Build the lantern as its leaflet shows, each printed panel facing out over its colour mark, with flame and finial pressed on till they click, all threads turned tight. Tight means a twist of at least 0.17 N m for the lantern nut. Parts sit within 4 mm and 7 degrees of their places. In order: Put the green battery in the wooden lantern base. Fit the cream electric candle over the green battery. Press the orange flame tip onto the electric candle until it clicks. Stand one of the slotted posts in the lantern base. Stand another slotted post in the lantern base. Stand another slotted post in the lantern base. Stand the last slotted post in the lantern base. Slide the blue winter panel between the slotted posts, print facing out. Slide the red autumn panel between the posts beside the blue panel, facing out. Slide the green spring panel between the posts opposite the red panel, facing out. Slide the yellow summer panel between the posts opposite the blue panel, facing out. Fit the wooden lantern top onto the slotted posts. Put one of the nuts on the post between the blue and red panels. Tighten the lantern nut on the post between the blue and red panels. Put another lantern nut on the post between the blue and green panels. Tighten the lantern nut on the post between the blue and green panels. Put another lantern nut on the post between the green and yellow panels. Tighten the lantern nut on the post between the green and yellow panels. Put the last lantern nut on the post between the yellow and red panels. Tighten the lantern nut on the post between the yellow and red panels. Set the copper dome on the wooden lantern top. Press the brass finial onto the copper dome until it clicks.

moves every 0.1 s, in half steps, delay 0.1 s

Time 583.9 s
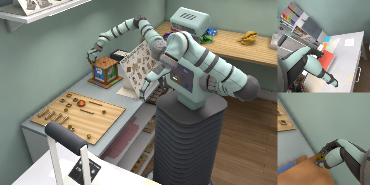C532 R414712687500600500402500522020t513522605i520555606m506555606e503635679 L511627452500600500584500555080t513510603i518411604m503410605e594619448

Rt500503499i500498499m499498499
Rt501509497i499497498m499497498
Rt501515496i499494498m499495497
Rt501516495i499493498m500494497
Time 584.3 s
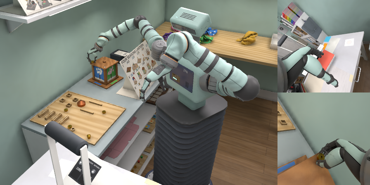C532 R414712687500600500402500521018t513523604i520554605m505553605e503635679 L511627452500600500584500555080t513510603i518411604m503410605e594619448

R504496498500526500500i499491498
R504496498500562500500m500493497
R503496500500586500500t502514496
R500496500502596501500
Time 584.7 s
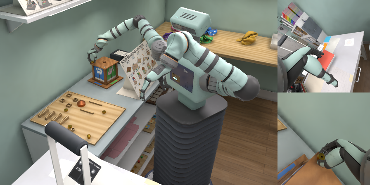C532 R414712687501600499413501550016t512524604i521553606m505553605e502634679 L511627452500600500584500555080t513510603i518411604m503410605e594619448

R498496499503600500500
R500496500503602500500
R503496500503602500500
R501496498501602498500e429524451
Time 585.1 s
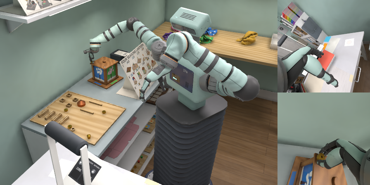C532 R414712687500600500471500596016t512524604i521553606m505553605e491637674 L511627452500600500584500555080t513510603i518411604m503410605e594619448

R503496497501602498500t504515496
R503494497501602498500
R503496497500582500500t502508498i499495499m500496499
R501496496502540501500t500501500i500499500m500499500
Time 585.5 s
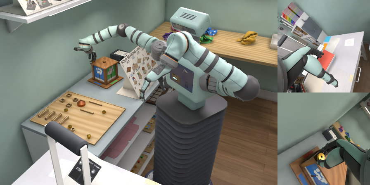C532 R414712687500600499544500590016t512524604i521553606m505553605e476643662 L511627452500600500584500555080t513510603i518411604m503410605e594619448

Rt499499500i500501500m500501500
R506496500500502500500t499499500i500502500m500502500
Rt500498500i500502500m500502500
R501496498t500498500i500503500m500503500
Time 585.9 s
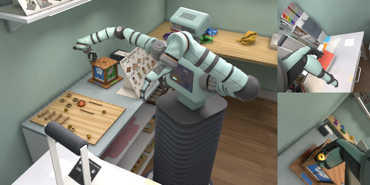C532 R414712687500600500554500584020t511522605i521555606m505555605e472645659 L511627452500600500584500555080t513510603i518411604m503410605e594619448

R501496498t501493500i500508500m500508500
Rt501494500
Rt501496500i499505500
Ri499502499
